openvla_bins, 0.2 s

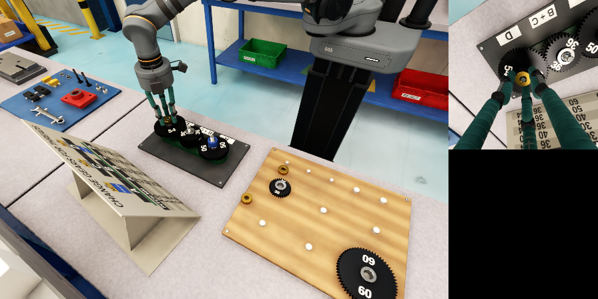R -193 -107 787, 4 66 75, 97 16 -19, 31. Base. Camera 1436, -5 -66 -75

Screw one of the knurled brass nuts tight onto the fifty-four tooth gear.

128 128 128 132 184 192 48 128 128 128
